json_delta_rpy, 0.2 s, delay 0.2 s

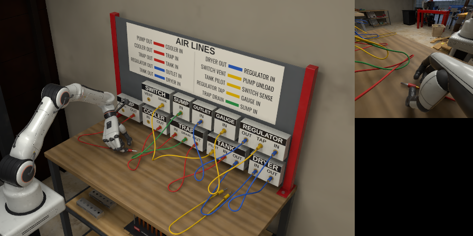R 646 -54 19, 24 -49 -84, -89 -45 0, 14, tips 24 41 154, 24 92 156, 9 62 105, -14 57 94, -30 56 85. Base. Camera -508 -1279 1251, 67 52 -53, 62 -79 0

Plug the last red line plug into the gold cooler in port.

{"arm": {"position": {"x": 0.1, "y": 0.3, "z": -9.1}, "grip": 0.09, "thumb": {"thumb_x": 0.0, "thumb_y": 1.5, "thumb_z": 0.0}, "index": {"index_x": 0.4, "index_y": -0.2, "index_z": 0.2}, "middle": {"middle_x": 0.1, "middle_y": 0.8, "middle_z": -0.6}, "ring": {"ring_x": 0.0, "ring_y": 0.0, "ring_z": -1.1}, "little": {"little_x": 0.4, "little_y": -1.1, "little_z": 0.1}}}
